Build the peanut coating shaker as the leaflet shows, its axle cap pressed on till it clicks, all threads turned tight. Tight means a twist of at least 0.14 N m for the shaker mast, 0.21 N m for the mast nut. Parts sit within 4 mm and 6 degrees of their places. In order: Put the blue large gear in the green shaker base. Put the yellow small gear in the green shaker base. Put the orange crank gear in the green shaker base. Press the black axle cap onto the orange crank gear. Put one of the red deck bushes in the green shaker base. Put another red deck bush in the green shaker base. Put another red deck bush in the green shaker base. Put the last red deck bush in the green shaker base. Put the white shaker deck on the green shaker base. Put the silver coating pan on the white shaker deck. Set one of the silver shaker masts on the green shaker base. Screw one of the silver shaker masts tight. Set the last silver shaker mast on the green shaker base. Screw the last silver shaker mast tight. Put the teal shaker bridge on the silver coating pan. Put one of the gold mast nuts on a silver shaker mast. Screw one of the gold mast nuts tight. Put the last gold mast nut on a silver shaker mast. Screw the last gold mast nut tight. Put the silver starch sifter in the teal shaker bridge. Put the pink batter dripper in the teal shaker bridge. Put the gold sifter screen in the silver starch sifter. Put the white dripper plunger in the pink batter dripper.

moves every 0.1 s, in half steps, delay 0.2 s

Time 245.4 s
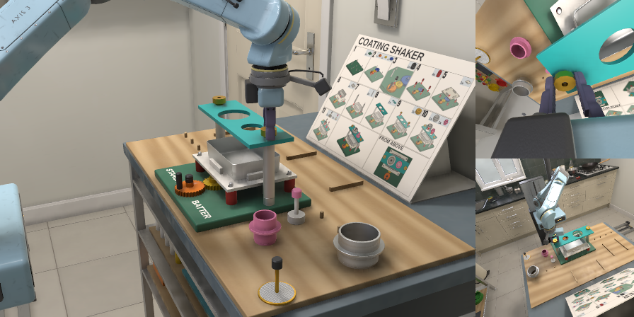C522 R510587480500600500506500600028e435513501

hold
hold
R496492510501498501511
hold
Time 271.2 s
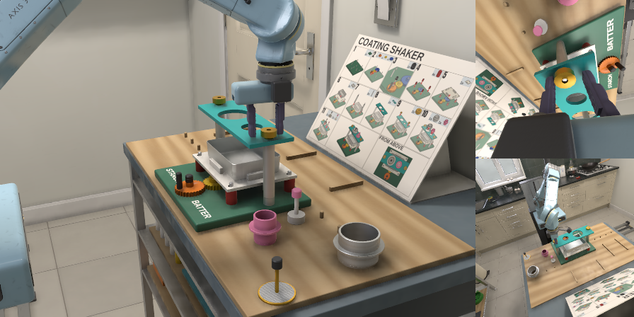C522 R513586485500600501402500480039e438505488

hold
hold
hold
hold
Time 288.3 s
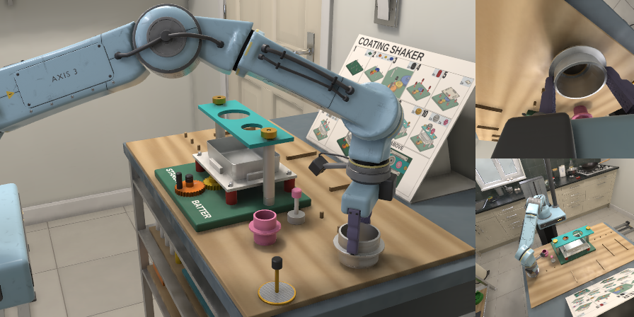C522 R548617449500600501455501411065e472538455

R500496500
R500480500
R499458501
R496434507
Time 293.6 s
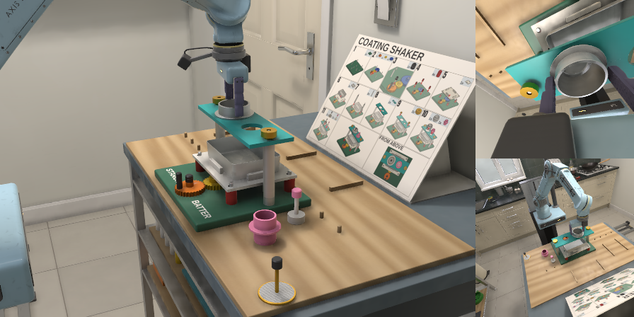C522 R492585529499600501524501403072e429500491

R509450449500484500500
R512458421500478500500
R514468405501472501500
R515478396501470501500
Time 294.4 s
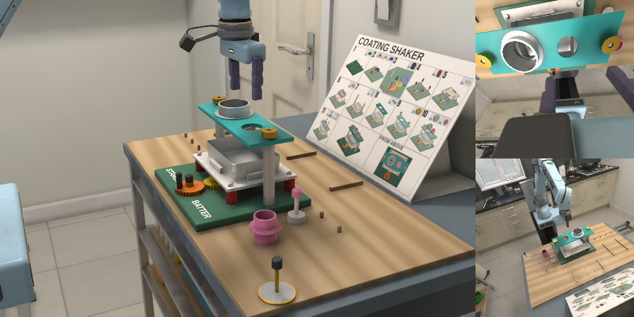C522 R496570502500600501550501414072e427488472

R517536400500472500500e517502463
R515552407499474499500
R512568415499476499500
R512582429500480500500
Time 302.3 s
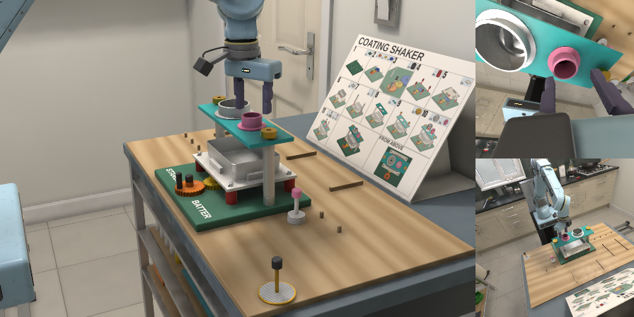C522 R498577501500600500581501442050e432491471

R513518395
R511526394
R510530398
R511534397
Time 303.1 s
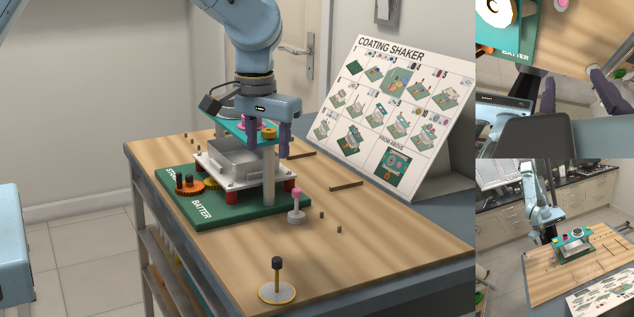C522 R503585459500600501581501442050e436489452

R510546404
R510548407
R510550412e532530458
R508548425e530530465
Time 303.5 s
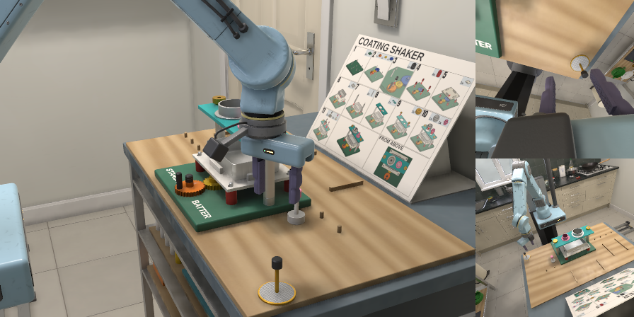C522 R505595438500600501581501442050e443493442

R506540444
R503526466
R502510487
hold
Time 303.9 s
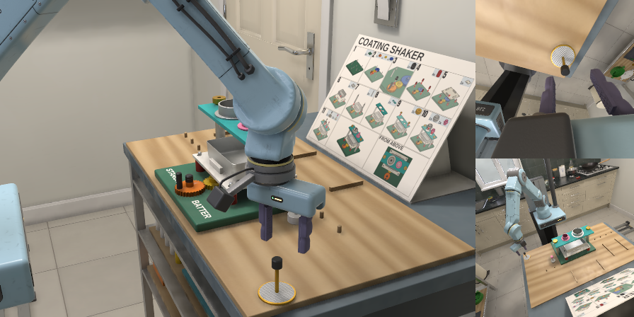C522 R507605422500600501581501442050e449499434

R500500500
hold
R499510501500500500478
R499528501
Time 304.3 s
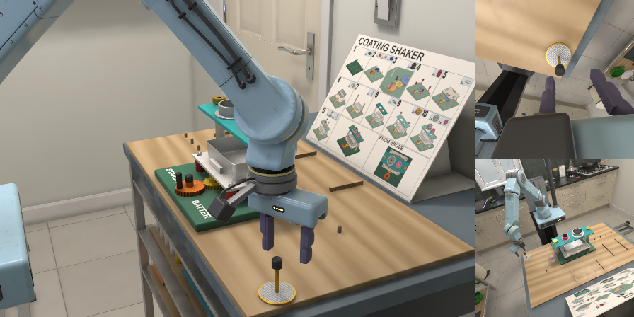C522 R507606420500600501581500442050e450500433

R499536501501502499500
R501528499
R503516497500500500500
hold
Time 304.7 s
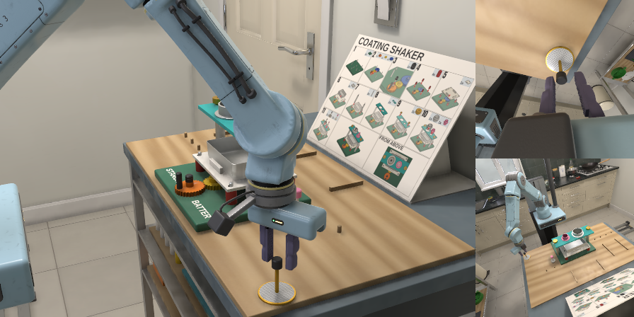C522 R507612420500600501581500441028e452502432

R500500500
hold
hold
R500500500500500500472
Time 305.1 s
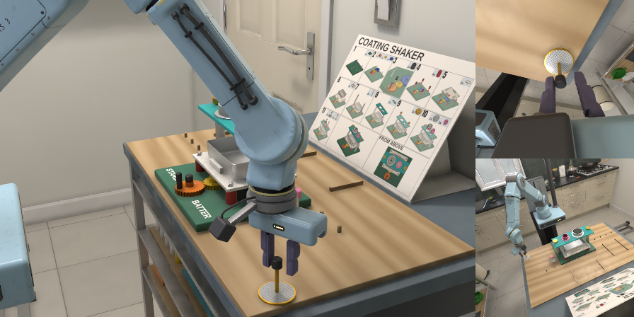C522 R508613420500600501581500441028e453504432

hold
hold
hold
hold
hold
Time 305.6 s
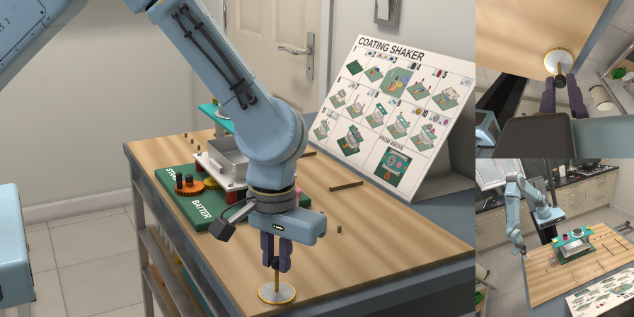C522 R508613420500600501581500441015e453504432

hold
hold
R500490500
R500470503
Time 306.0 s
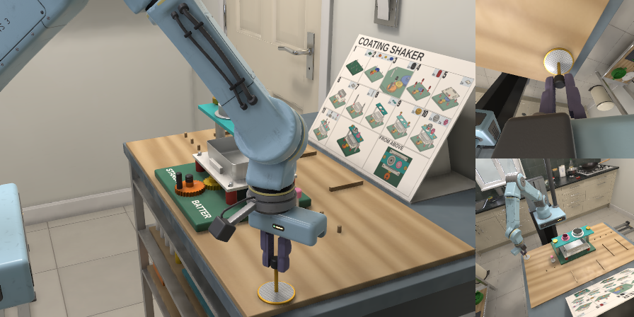C522 R507613420500600501581500441014e453504432

R498448513
R495430530
R494422548
R491422565
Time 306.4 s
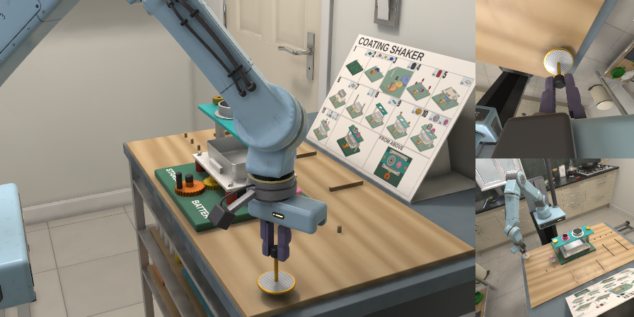C522 R507607421500600501581500441014e450500433

R488426576
R488428582
R489434586
R488440588
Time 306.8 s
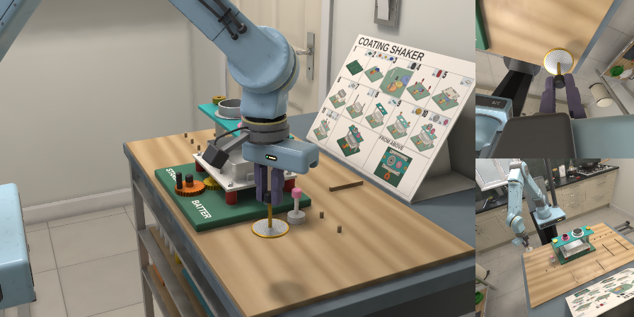C522 R505591434501600501581500441014e440491441

R488444593
R486448595
R486452595
R486454597
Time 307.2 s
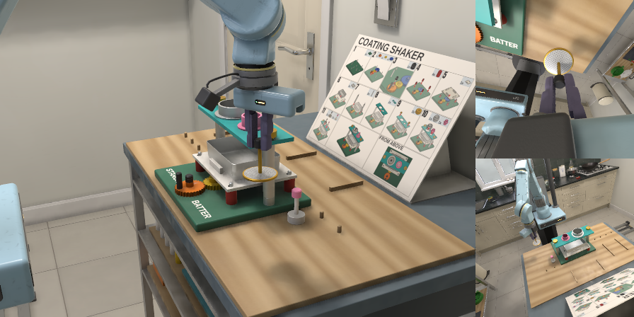C522 R502577453500600501581500441014e432486449

R486458600501502499500
R486466600
R486470603
R485476602
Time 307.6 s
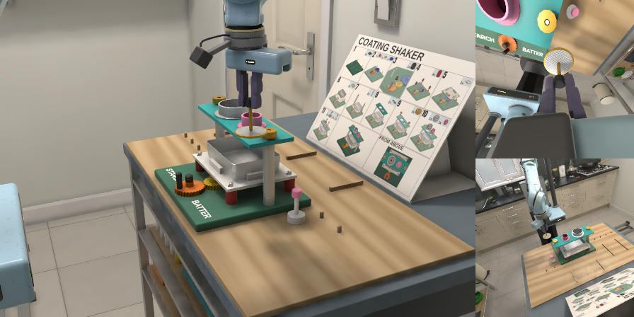C522 R499567474501600501581500441014e427484456

R485482604
R485490607
R486500603
R485510599
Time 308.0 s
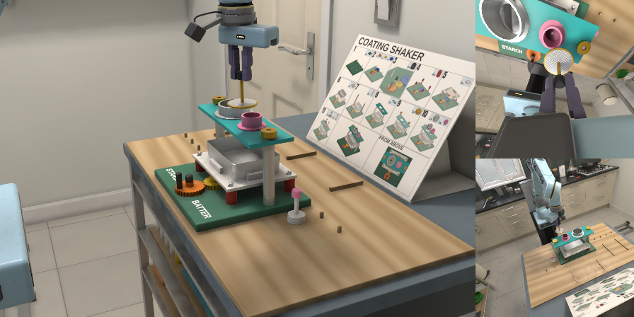C522 R496561496501600501581500441014e425485465

R486516586
R489518566
R495514541
R498508518
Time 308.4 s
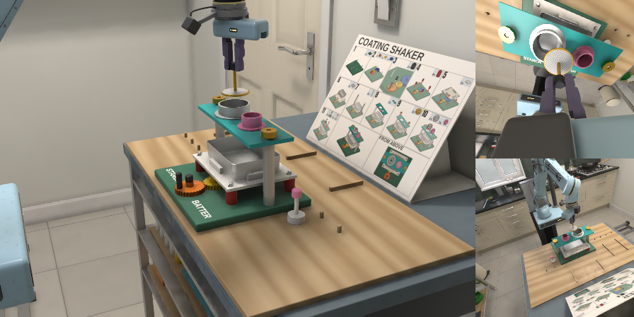C522 R493563517500600501581500441014e427489475

hold
hold
hold
R501512496499498501500
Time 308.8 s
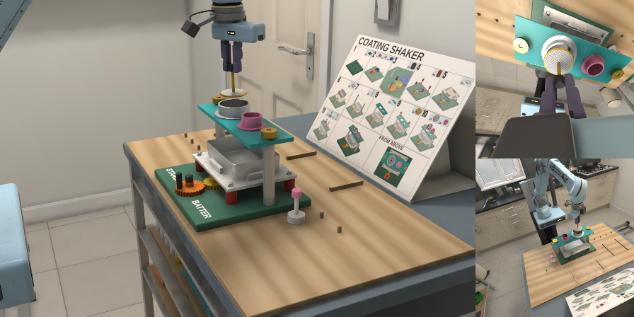C522 R492565523500600501581500441014e428491478

R501524493
R503526494499498501500
R501520499
R500522500
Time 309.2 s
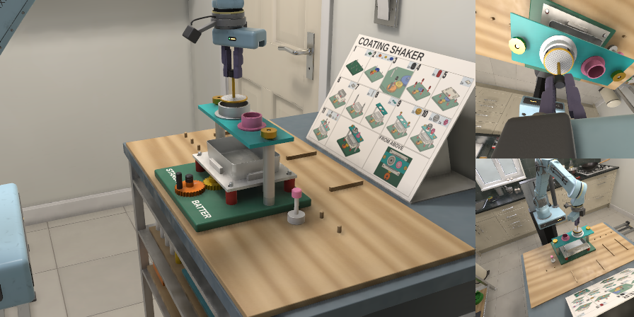C522 R492568522500600501581501442014e429492478

R500526500
R500530500e503508511
R500530500
R499530501
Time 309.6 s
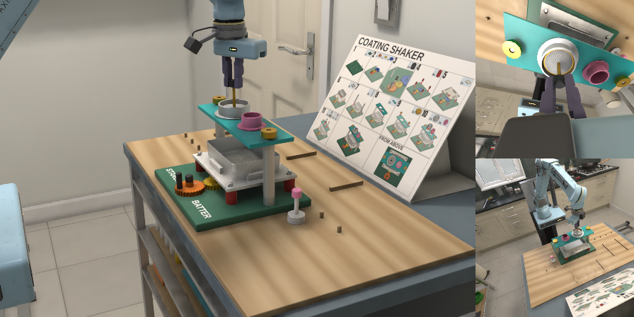C522 R492573522499600500581501442014e430493479

R500528500
R500522500
R497516500
hold
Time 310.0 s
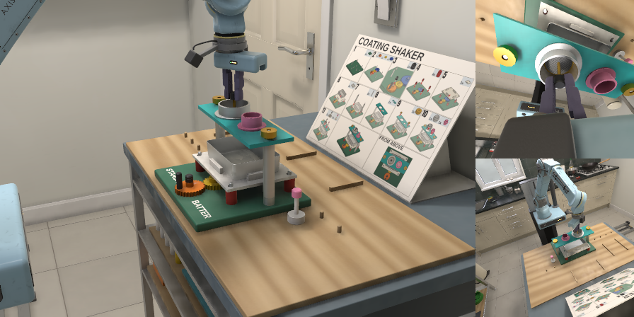C522 R492580522499600500581501442014e431495481

hold
hold
R500502500500500500516
hold
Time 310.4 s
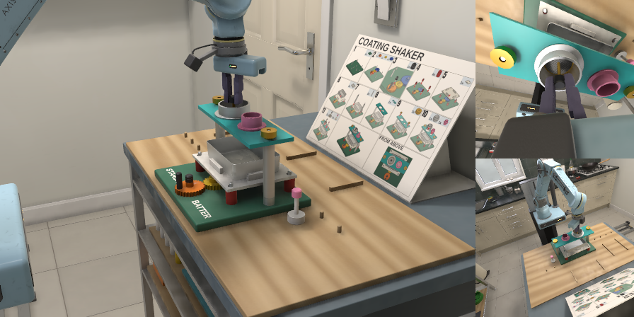C522 R492581522500600500581501442014e431495481

hold
hold
hold
R499494501
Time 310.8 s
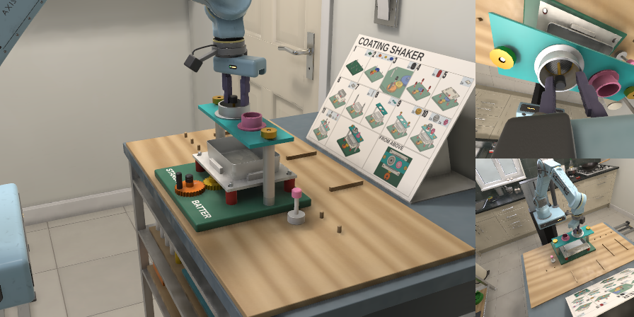C522 R492581522500600500581501442030e432495481

R497488503
R499476501
R503468494501496499500
R514464472503488497500
R527464451507480496500
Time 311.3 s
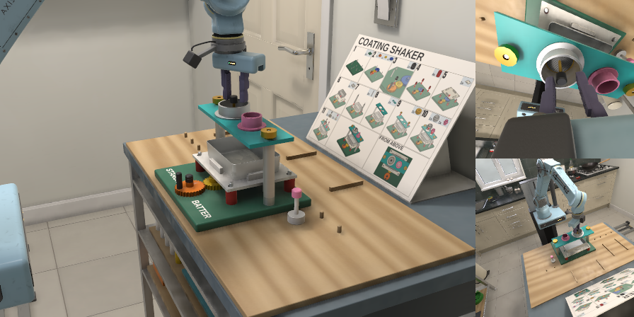C522 R492578522500600501581501442030e431495480

R539472434511474494500
R543480424513470493500
R542490423513468496500
R545498423513468496500
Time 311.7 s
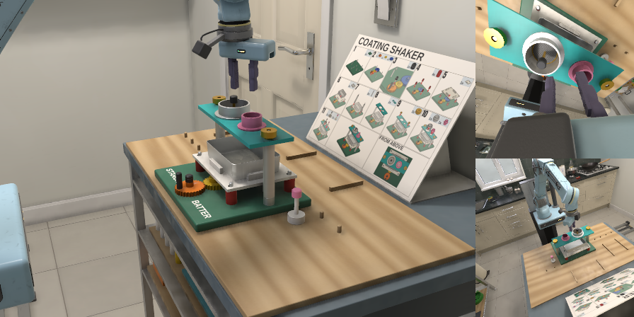C522 R497571513503600506589500454030e431491472

R546508421513468496500
R545518420514468497500
R543530424514470497500
R542544426514470497500
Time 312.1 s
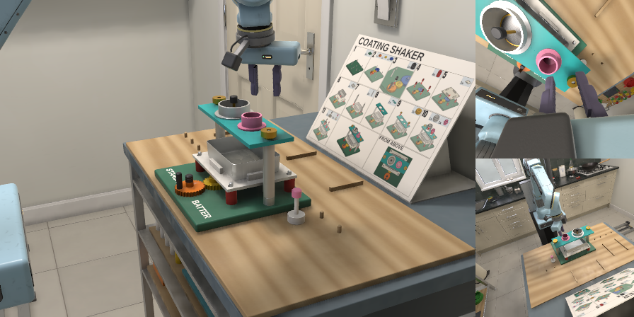C522 R507571496504599516597500476030e436490459

R538562435513472499500
R532576444511476500500
R522582462506484500500
R513582476503490500500
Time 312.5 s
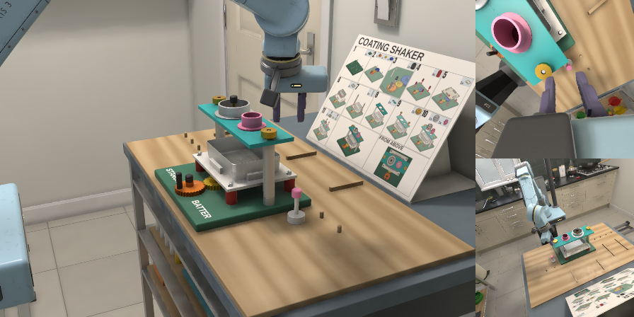C522 R516580480500596527600500499030e446496446

R507572487503494500500
R504554493
R499528499
R499508501
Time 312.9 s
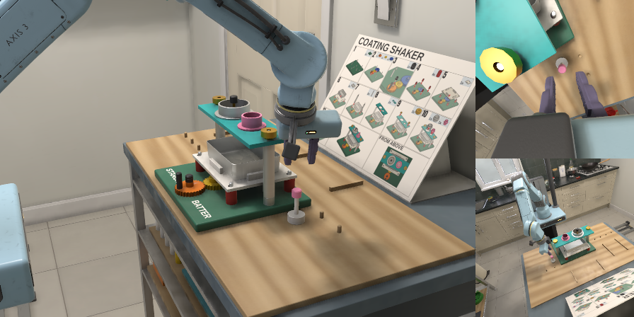C522 R519597474497595530600500508030e455505440

hold
hold
R499518501
R499534501500502500500
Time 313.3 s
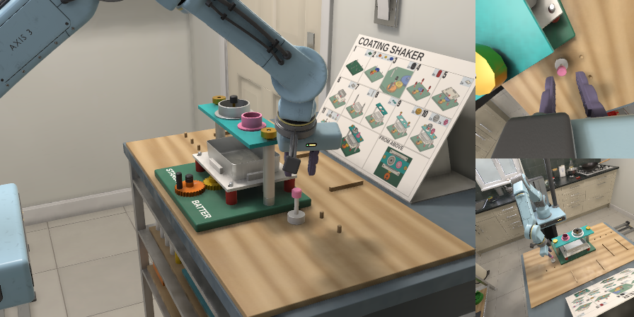C522 R519600474498595530600500508030e456507440

R499544501500502500500
R499540501
R501532501
R504520501
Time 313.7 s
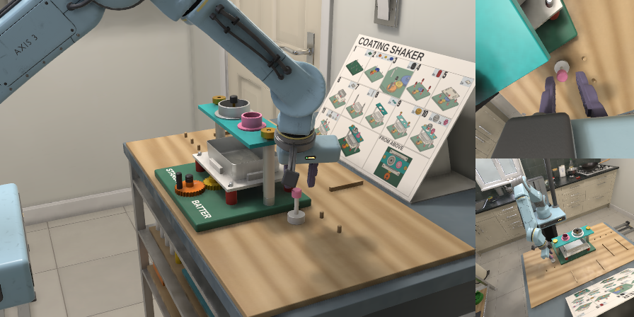C522 R519607474498595530600500507030e458510440

R503510500
hold
hold
hold
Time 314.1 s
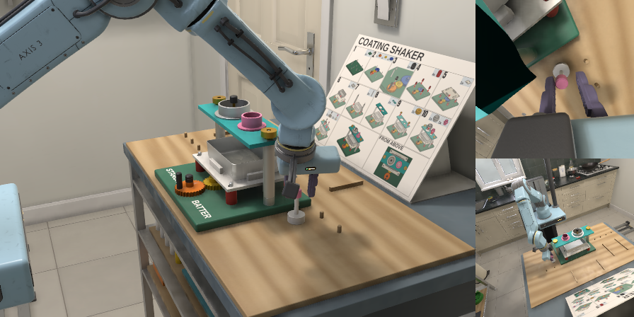C522 R520611474498595530600500507030e460513440

R500500500500500500470
hold
hold
hold
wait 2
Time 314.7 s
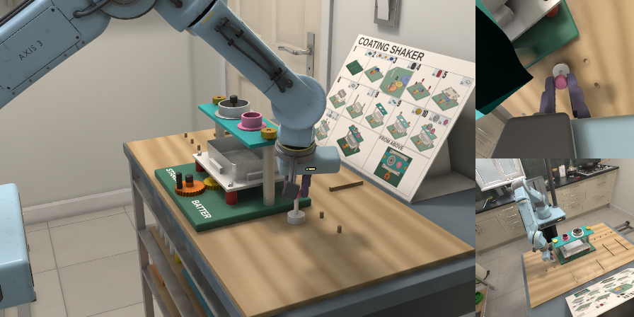C522 R520611474498595530600500507017e460513440

hold
hold
R500490500
R500472500e487482507
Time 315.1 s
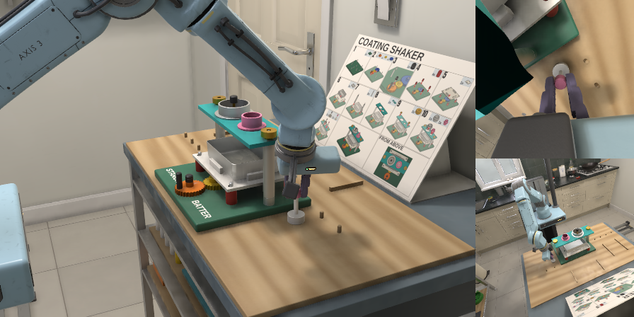C522 R520611474498595530600500507016e460513440

R500448500
R500428500
R500412497
R500400497
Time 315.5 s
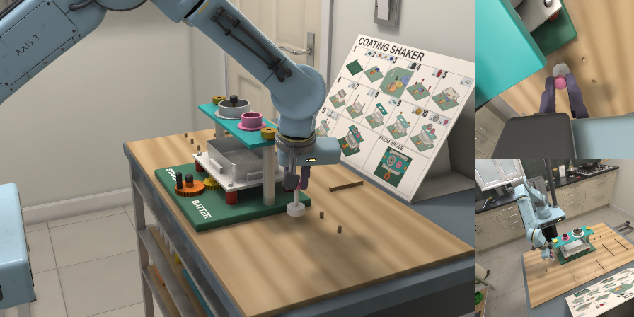C522 R520605475498595530600500507016e458509441

R497396503
R493396510
R484404521
R476410535
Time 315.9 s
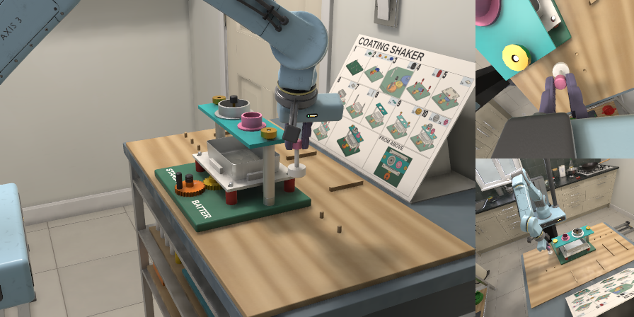C522 R519585474498595530600500507016e450500441

R464426552
R453444566500500500500
R450468572
R447486574
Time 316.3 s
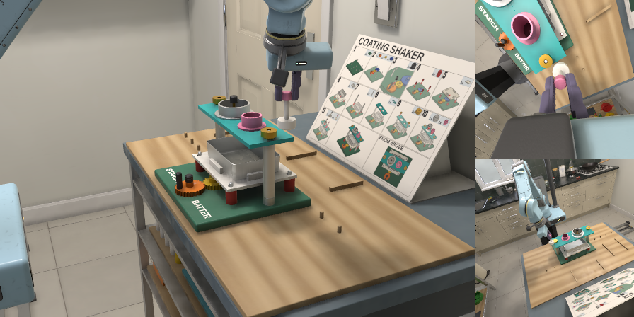C522 R514566482498595530600500507016e441492444

R454504565
R465512550501500499500
R478512532
hold
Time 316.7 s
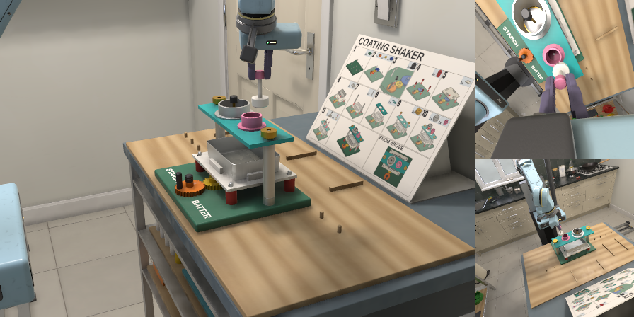C522 R503562496498595530600499507016e434487450

R499502501
hold
hold
R500512500499500501500
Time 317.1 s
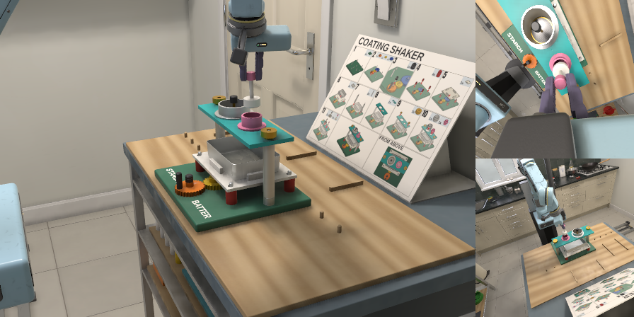C522 R500563501499595531600499507016e433487451

R500522503497500503500
R500524503
R500520500
R500522497
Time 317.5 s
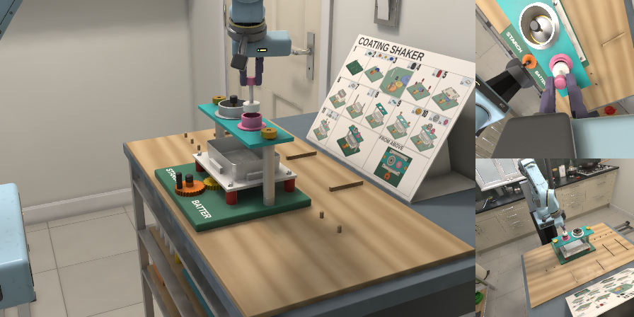C522 R500567501498596529600500507016e434487452

R500528500
R500532500
R500530500
R500530500
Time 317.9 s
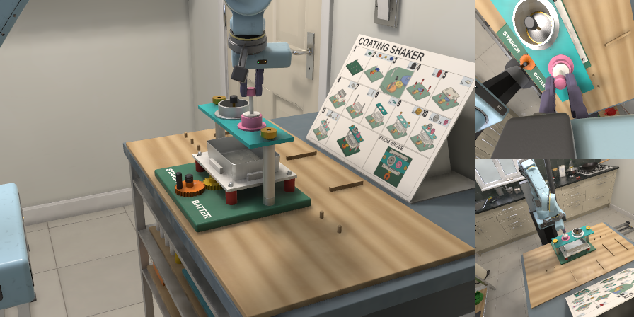C522 R500572501498596529600500507016e436489452

R500528500
R500522500
R500514500
R499508501
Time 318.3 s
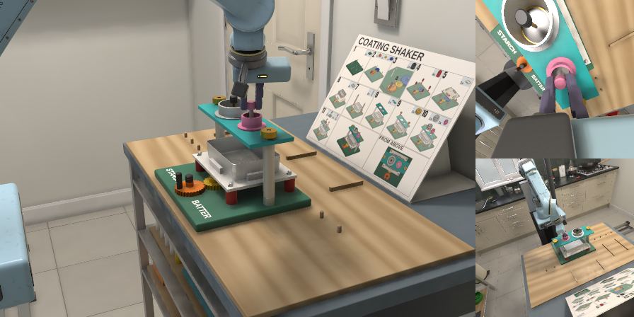C522 R500578501498596529600500507016e438491453

hold
R500502500
hold
R500502500500498500512
hold
R500502500499500501500
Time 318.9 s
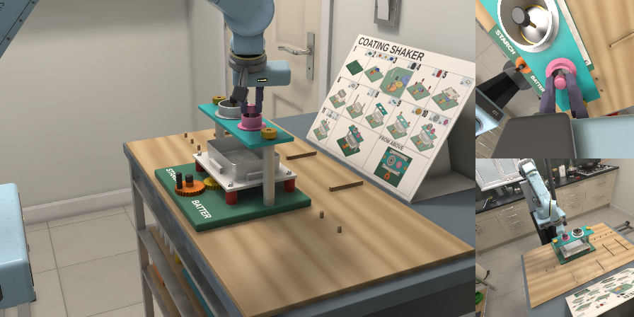C522 R500579501498596530600500507016e439491453

hold
hold
R497494500
R496488499
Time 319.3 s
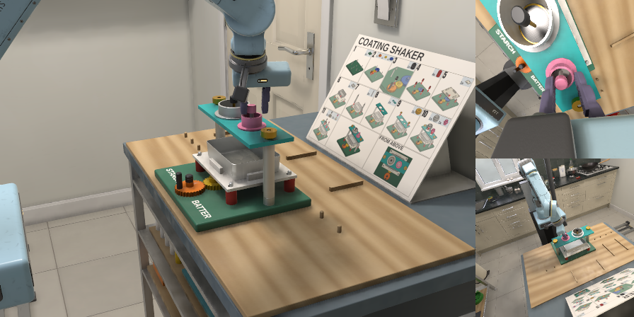C522 R500580501497596529600501508028e439491453

R496476499
R494464497
R483448491
R470436484
